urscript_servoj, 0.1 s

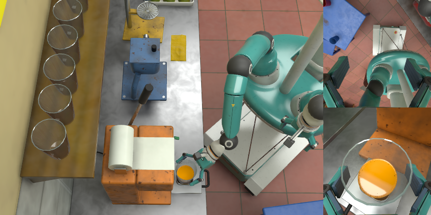R joints -25 59 85 -108 45 120, 703 -14 121, 82 -19 -54, -22 -98 0, 96. L joints -23 13 66 -19 108 18, 415 198 439, 0 0 -100, 0 -100 0, 96. Torso joints 521. Camera 1063 238 1621, -30 -32 -90, -74 67 0
servoj([-0.4444, 1.0310, 1.4895, -1.8781, 0.7905, 2.0870]) # right
rq_move(0) # right
servoj([-0.3951, 0.2260, 1.1587, -0.3377, 1.8783, 0.3116]) # left
rq_move(0) # left
set_torso([0.521])

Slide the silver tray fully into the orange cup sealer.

servoj([-0.4446, 1.0311, 1.4891, -1.8769, 0.7904, 2.0858]) # right
